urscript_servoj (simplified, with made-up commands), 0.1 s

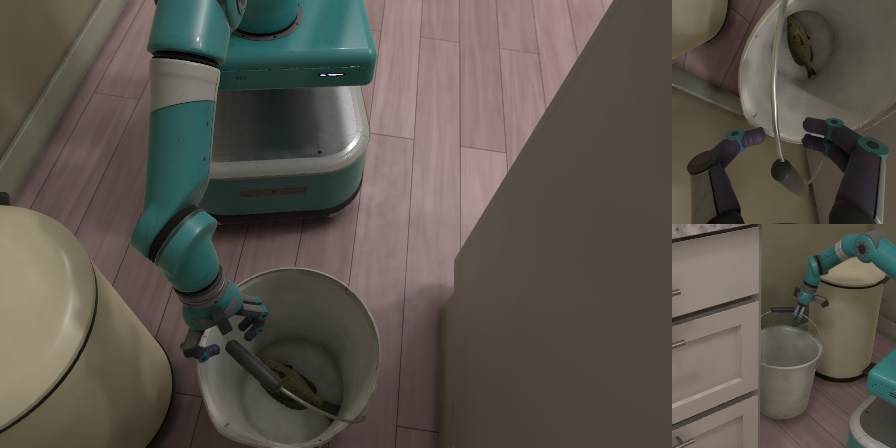R joints 12 68 62 6 47 -153, 613 -72 352, 24 15 -96, -45 89 3, 34, tips 0 -25 108, 10 23 109, -10 23 109. Torso joints 117. Camera 830 0 1027, -50 12 -86, 12 99 7
servoj([0.2106, 1.1844, 1.0743, 0.1006, 0.8125, -2.6782])
rq_move(174)
set_thumb([0.000, -0.025, 0.108])
set_index([0.010, 0.023, 0.109])
set_middle([-0.010, 0.023, 0.109])
set_torso([0.117])

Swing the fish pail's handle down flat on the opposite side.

servoj([0.2591, 1.3049, 0.9936, 0.1628, 0.7137, -2.6178])
set_thumb([0.000, -0.025, 0.109])
set_index([0.010, 0.023, 0.110])
